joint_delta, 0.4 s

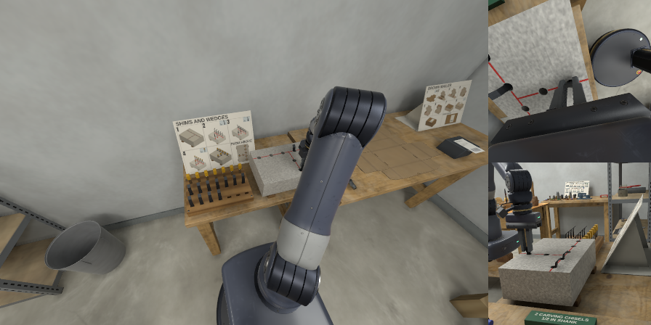R joints 37 38 82 0 59 54, 437 -289 111, 0 0 -100, -100 2 0, 14. Torso joints 494. Base. Camera 17 131 699, 65 -18 -74, -27 -96 0

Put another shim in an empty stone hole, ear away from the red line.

R500505503500490500486 B500500500
